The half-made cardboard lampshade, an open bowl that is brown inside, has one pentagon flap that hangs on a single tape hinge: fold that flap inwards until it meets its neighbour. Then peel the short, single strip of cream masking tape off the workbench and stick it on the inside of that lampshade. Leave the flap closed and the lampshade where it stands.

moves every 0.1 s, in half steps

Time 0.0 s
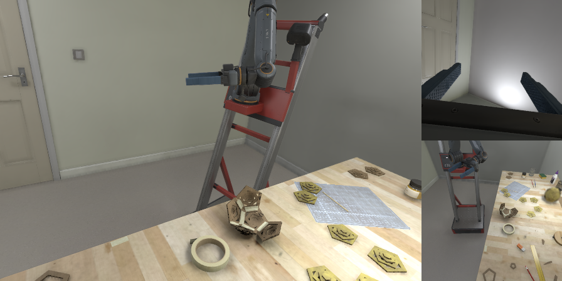C523 R481537477401513497502497400128e554456555

R500500500500500500493
R505504494497502497500
R513512485491508495485
R524520473485514492500
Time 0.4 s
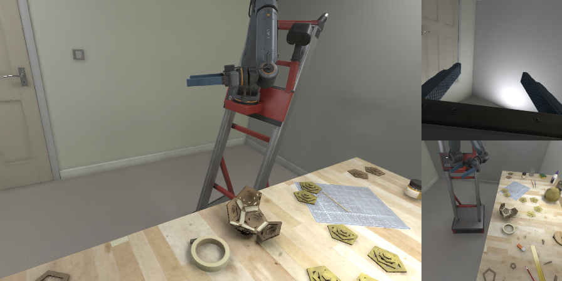C523 R483538475401515499500494400128e555456553

R532528465480518490478
R539532457477520487500
R540534453475522486492
R542534451475522486500
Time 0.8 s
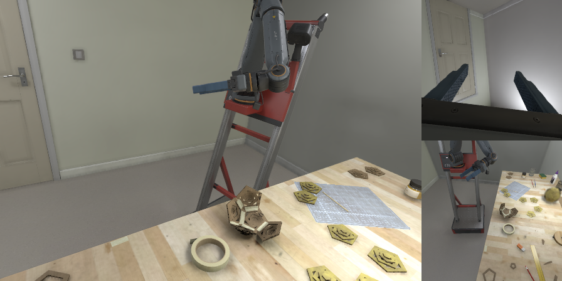C523 R492545465404526512481476405098e557462541

R543536453474522484493
R543536453472522486500
R544536451472522486492
R543536450475522486500
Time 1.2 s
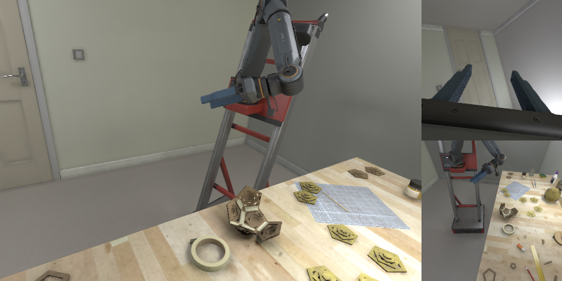C523 R502553454411540522462461416083e559469529

R543534450475522486493
R543536450474522484500
R544536451474522484493
R544536451472522486500
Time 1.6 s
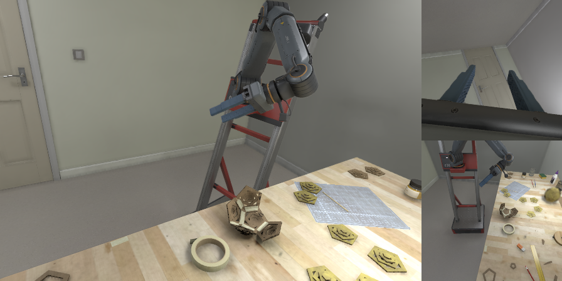C523 R511561443421554527444451433069e560476520

R546536450472522486492
R544536448474522484500
R544536448474522484493
R546536447472522486500
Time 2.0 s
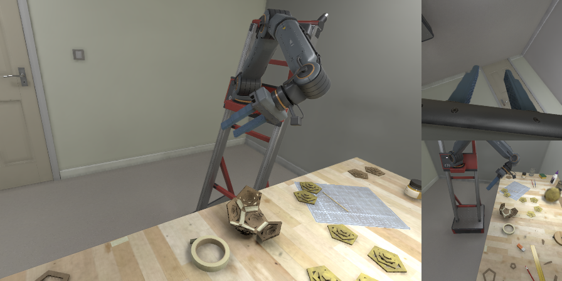C523 R521569432432568528428447455054e561484512

R546534447472522486492
R546534447475522486500
R546534447474520484493
R544536446474520484500
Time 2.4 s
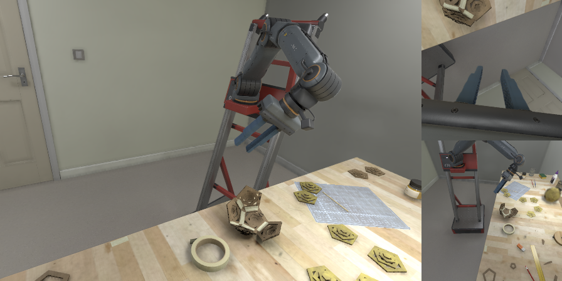C523 R532577420444580523417449478039e562492505

R544534446472522486492
R546536444474522484500
R547532445474522484493
R546532444472522486500
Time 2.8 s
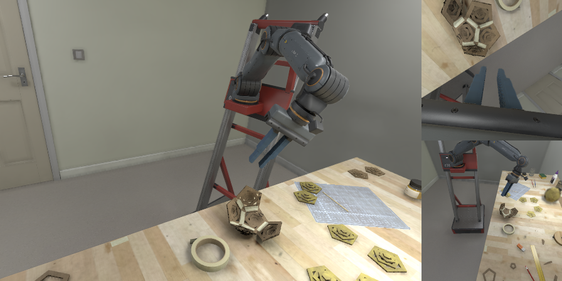C523 R542584408457589515410456503024e563499500

R546534444472522486500
R544532443474522484500
R544532443474522484500
R544534443471522484500
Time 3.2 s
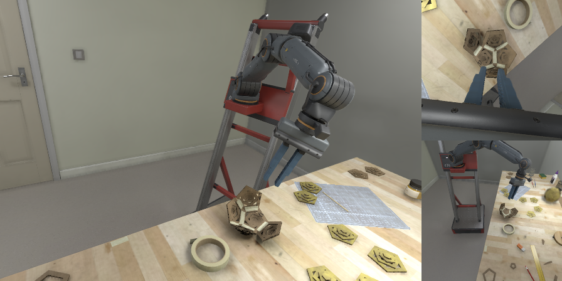C523 R552591396469595503408469526024e564505497

R544534443471522484500
R537546444475520486500
R530564446478518488500
R515566460484514491500
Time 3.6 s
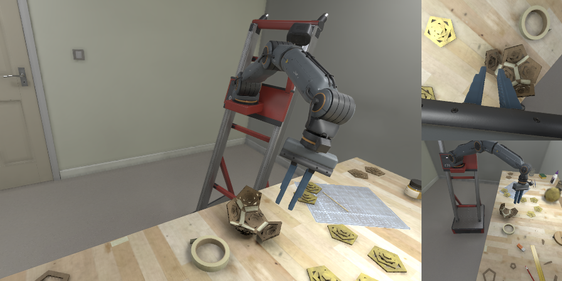C523 R559603384477597491412484544024e565512494

R503554479491506495500
R495534490
R497514497499500499500
R500502500499500499500
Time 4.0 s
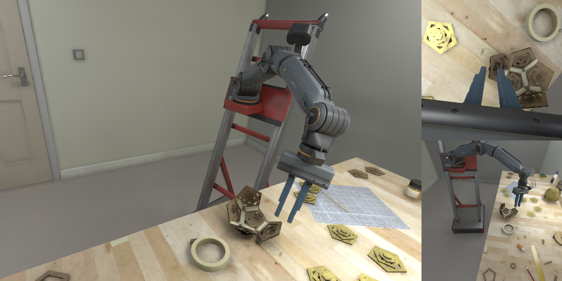C523 R559609382479597489412487546024e564516492

R500498500
hold
R497508500
R497520500
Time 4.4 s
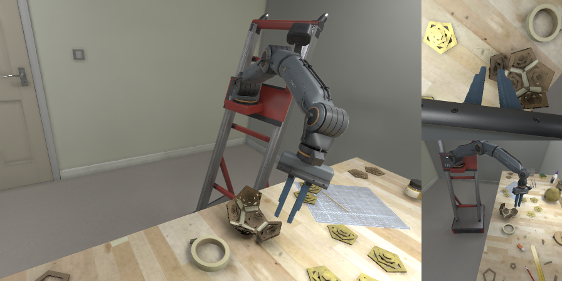C523 R559610382479597488412487546024e564515492

R496530499499498501500
R496532496
R496530496
R494528497
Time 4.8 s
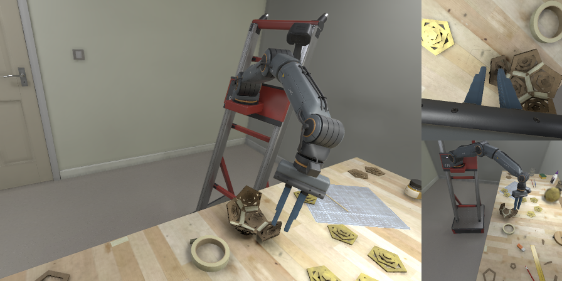C523 R558617381479597487412486545024e564518491

R496518499
hold
R499500499500500500500
R500498500500500500497
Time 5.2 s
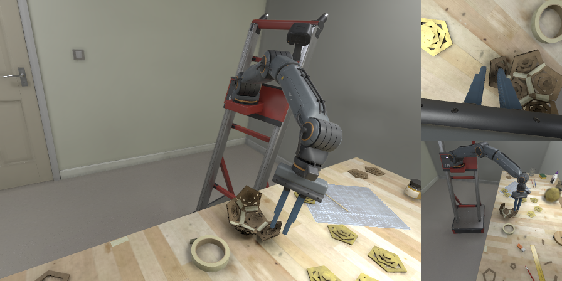C523 R557619381479597488412486545024e564520490

hold
R500498500500500500496
hold
R500500500
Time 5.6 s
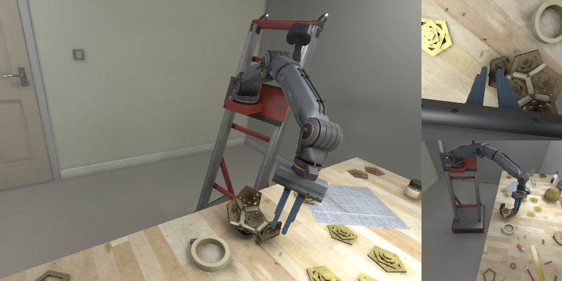C523 R557619381479597488412486545020e564520490

R501500501500500500497
hold
R500498500500500500497
hold
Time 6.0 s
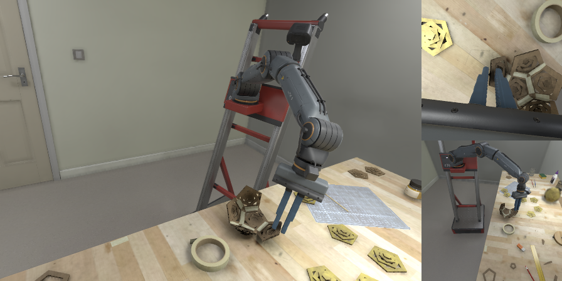C523 R558619381479597488412486545014e564520490

R500500500500500500497
hold
R500500500500500500497
hold
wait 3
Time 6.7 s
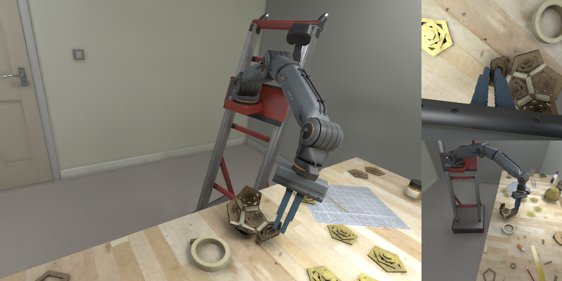C523 R558619381479597488412486545011e564520490

R499498501499502499500
R496496502496502496500
R494494500491504492500
R494492503487506488500
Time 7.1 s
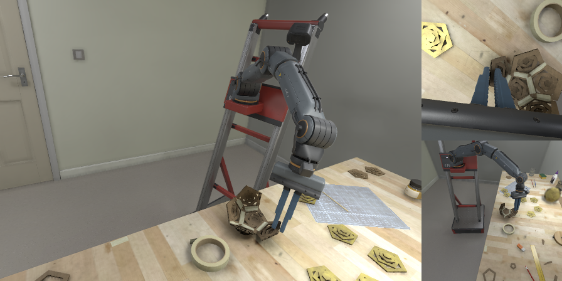C523 R557618381482597483412492548011e562516491

R493490505482508484500
R489488506481510480500
R487488505479512478500
R489488506478512480500
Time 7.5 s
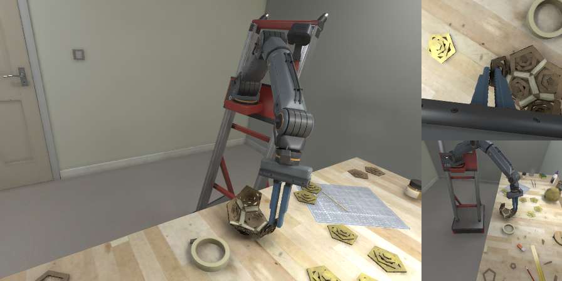C523 R555615382495595469417513554011e557503497

R488490508478510480500
R488490508479510481500
R488492508482510484500
R493494507485508487500
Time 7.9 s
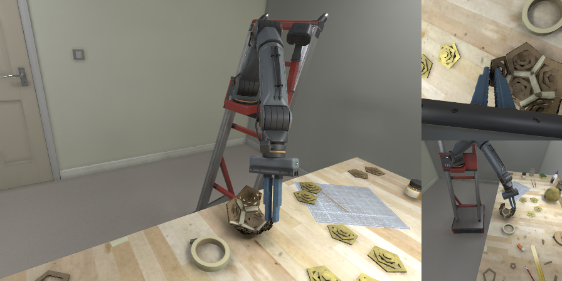C523 R553614384504589456424532557011e553494503

R493496505490504491500
R494496503494502495500
hold
hold
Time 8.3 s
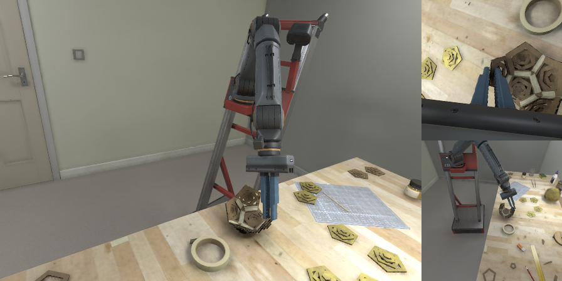C523 R552613384507587452426537556011e551492505

hold
R500502500500500500511
hold
R500500500
hold
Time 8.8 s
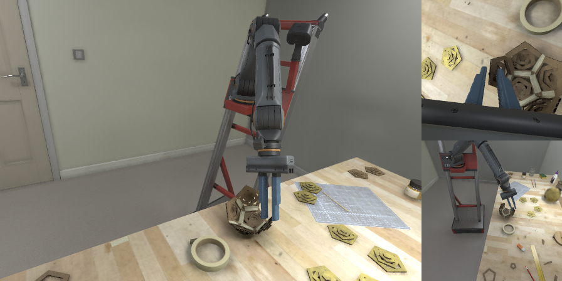C523 R552613384507587452426537556022e551492505

hold
hold
hold
hold
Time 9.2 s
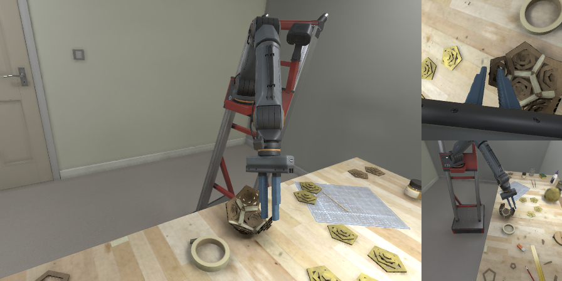C523 R552613384507587452426537556022e551492505

R502482504
R499460510
R494436513
R482428514501502501500
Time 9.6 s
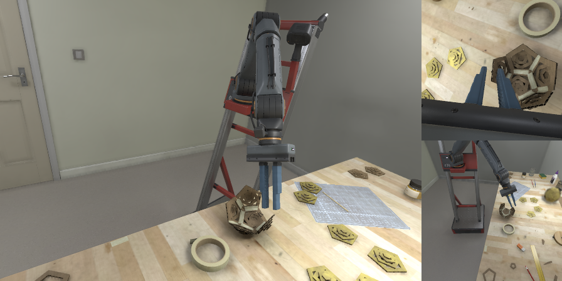C523 R551603386506587452426537557022e551487509

R452438508500506506500
R419462499501508511500
R400488490501510514500
R395506485501512517497
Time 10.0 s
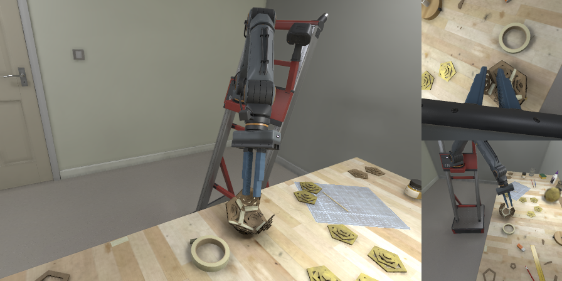C523 R536596386498588452427531561022e547484512

R390516484501512517500
R390514484499512518500
R392512485499512518500
R390514484499512518494
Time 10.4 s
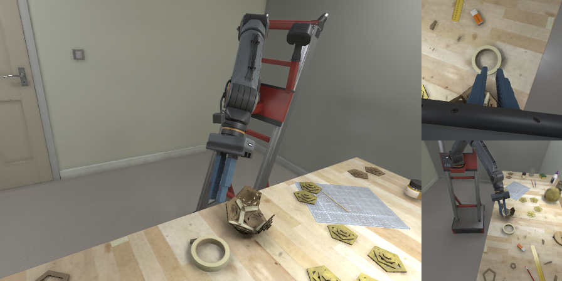C523 R509600382481586454430521568013e541490508

R392514485499512518500
R392512485499512518497
R392514485499512518500
R392514485501512517500
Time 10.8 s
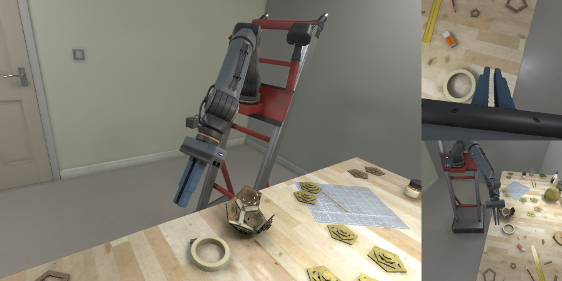C523 R485603379466583456434512574010e534498503

R393512484501512517500
R390512484499512518497
R396518484499510518500
R400524482499510516495
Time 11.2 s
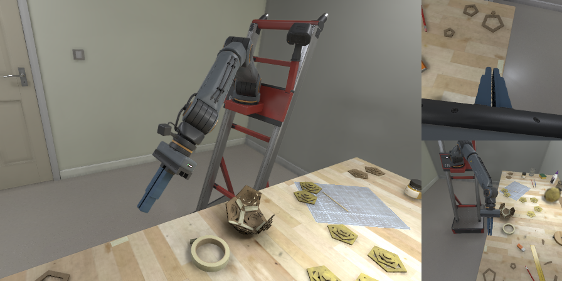C523 R462606375452578460439503579000e526511498

R411536479499508513500
R425550475499506510500
R442562472
R455564472
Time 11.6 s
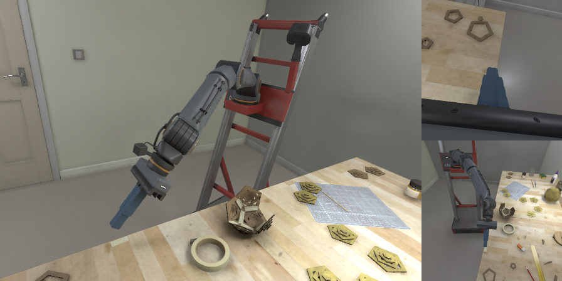C523 R446617370447576462442500582000e520533493

R468552479
R479538484
R490518491
hold
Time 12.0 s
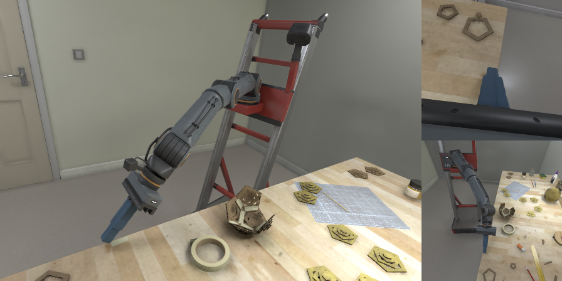C523 R442624367447576462442500582000e517552491

R499498499499500501500
hold
R501502499
R503512500
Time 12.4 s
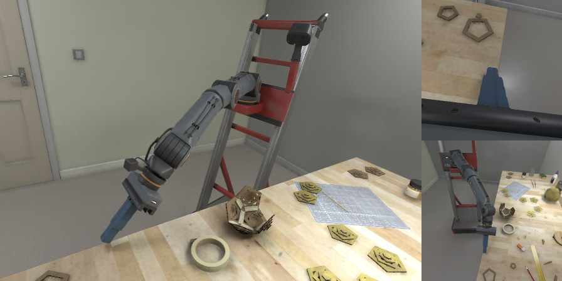C523 R442624367446575462442500582000e517552491

R503524500501500501500
R503526500
R503522500
R503514503
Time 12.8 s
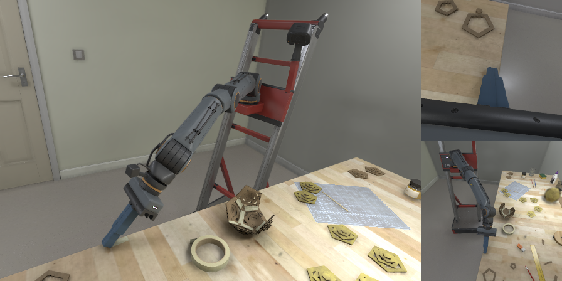C523 R443628367446575462442500582000e518556491

R504516504
R507516507
R510516509
R512518511
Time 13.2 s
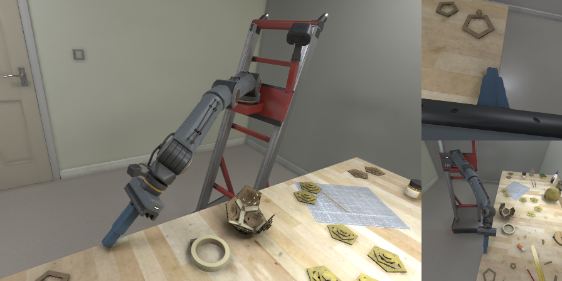C523 R443628367445574461442500582000e518552491

R513518512
R513518512
R515518511
R515518511
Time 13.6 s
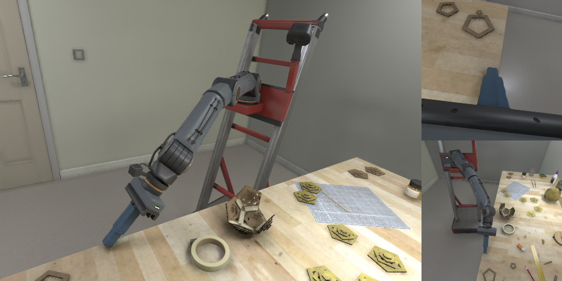C523 R443628367444573460442500581000e518549491

hold
R515518511
R515518511
R516518512
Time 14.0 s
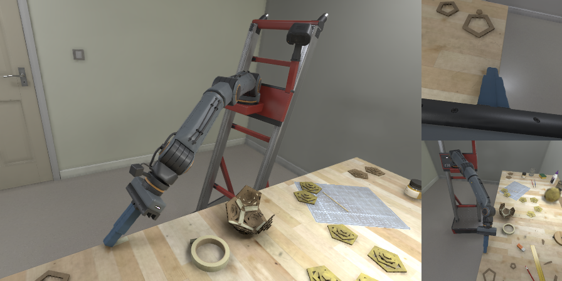C523 R444628367444573460442500581000e518548491

hold
hold
R513518509
hold
